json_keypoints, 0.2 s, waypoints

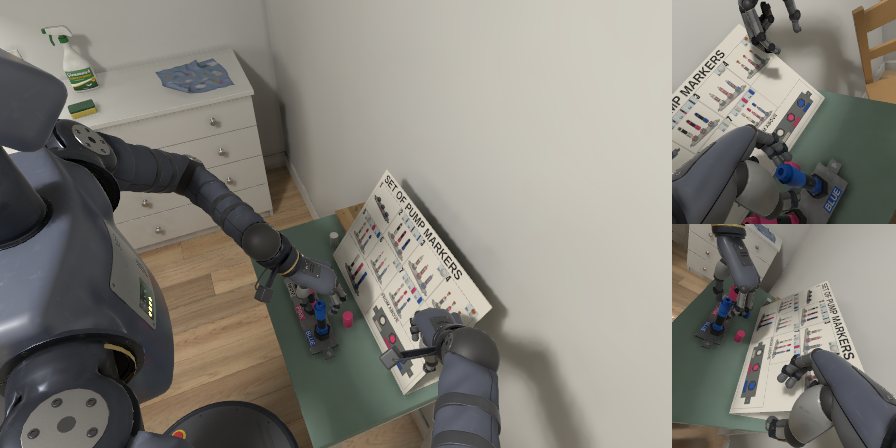R 519 -156 203, 0 0 -100, 34 94 0, 45, tips 15 16 124, 23 77 125, 6 77 125, -10 40 66, -22 40 60. L 400 54 126, -1 0 -100, -88 47 0, 35, tips 15 -22 124, 24 -71 125, 6 -72 126, -10 -40 66, -22 -39 60. Camera 243 -423 929, 26 63 -73, 91 -41 -3
{"right": {"points": [518.5, -156.4, 322.7, 507.9, -187.3, 202.7, 530.1, -125.7, 202.7], "thumb": [14.9, 16.3, 124.2], "index": [23.5, 76.7, 125.3], "middle": [6.4, 76.8, 125.4], "ring": [-9.6, 40.4, 65.5], "little": [-21.6, 39.5, 59.5]}, "left": {"points": [400.5, 54.8, 246.4, 375.6, 67.2, 126.5, 423.9, 41.5, 126.3], "thumb": [14.8, -21.7, 124.5], "index": [24.0, -71.3, 125.3], "middle": [6.4, -71.6, 125.6], "ring": [-9.9, -40.1, 65.8], "little": [-21.7, -39.4, 59.5]}}

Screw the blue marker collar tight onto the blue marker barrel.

{"right": {"points": [518.6, -156.8, 322.6, 508.0, -187.7, 202.6, 530.2, -126.1, 202.6], "thumb": [15.0, 16.4, 124.3], "index": [23.9, 76.5, 125.3], "middle": [6.4, 76.7, 125.3], "ring": [-9.6, 40.4, 65.2], "little": [-21.2, 39.5, 58.9]}, "left": {"points": [399.9, 53.8, 246.2, 372.6, 56.6, 126.2, 427.3, 51.8, 126.2], "thumb": [14.9, -21.4, 124.5], "index": [24.1, -71.5, 125.3], "middle": [6.3, -72.1, 125.6], "ring": [-10.0, -40.0, 65.8], "little": [-21.5, -39.5, 59.6]}}
